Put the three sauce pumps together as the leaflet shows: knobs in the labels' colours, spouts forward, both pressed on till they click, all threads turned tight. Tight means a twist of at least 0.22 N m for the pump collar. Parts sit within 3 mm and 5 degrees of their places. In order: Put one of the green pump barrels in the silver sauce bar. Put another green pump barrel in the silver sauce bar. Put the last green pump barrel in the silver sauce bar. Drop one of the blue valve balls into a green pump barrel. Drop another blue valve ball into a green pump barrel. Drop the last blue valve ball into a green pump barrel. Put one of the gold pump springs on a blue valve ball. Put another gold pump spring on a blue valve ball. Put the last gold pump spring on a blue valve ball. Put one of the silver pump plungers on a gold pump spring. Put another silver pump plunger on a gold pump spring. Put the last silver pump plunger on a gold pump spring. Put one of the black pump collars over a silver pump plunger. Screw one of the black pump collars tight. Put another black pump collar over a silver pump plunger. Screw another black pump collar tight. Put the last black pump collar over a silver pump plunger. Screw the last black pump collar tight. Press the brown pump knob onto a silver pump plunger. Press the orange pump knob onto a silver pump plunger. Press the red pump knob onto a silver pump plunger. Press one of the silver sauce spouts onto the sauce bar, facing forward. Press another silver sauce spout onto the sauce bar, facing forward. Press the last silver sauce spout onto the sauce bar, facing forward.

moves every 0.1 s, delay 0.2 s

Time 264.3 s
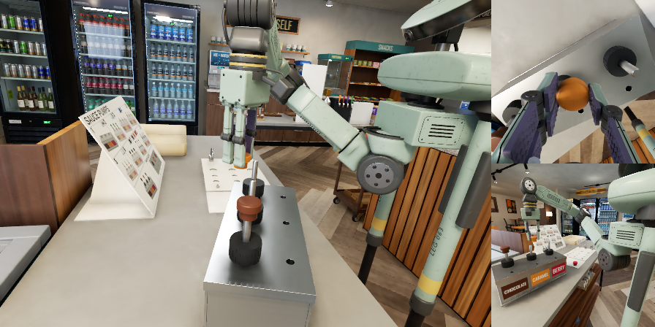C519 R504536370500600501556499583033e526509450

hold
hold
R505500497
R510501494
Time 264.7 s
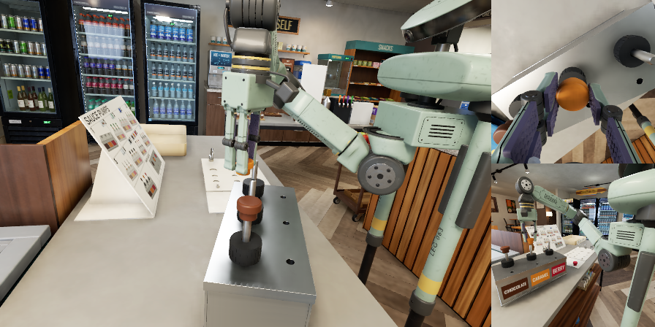C519 R505537368500600500556500583033e525510449

R513500492
R511501493
R507503496
R502506499
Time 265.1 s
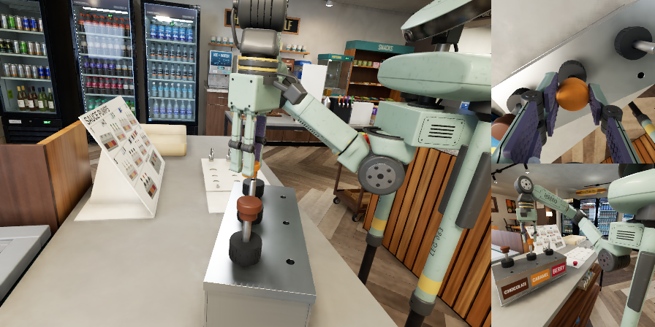C519 R509537365500600500556500583033e525509447

R500507500
R499507500
R500505500
hold
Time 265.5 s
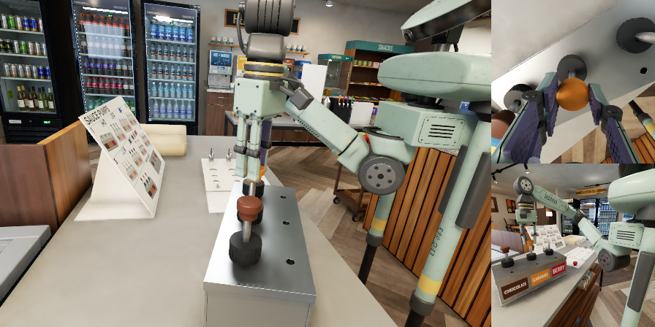C519 R510540364500600500556500583033e525510448

hold
hold
R500504500
R500508500
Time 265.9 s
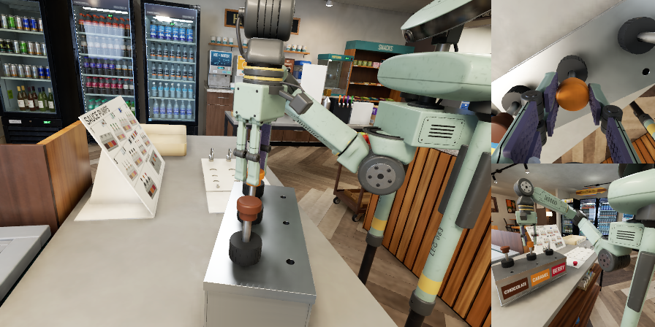C519 R510540364500600500556500583033e525510448

R499510500
R499513500
R499517500
R500519500
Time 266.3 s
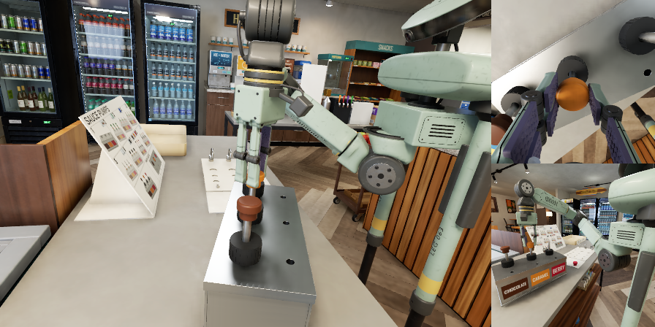C519 R510542364499600500556501583033e524511448

R499520500
hold
hold
R499512501
R499505501
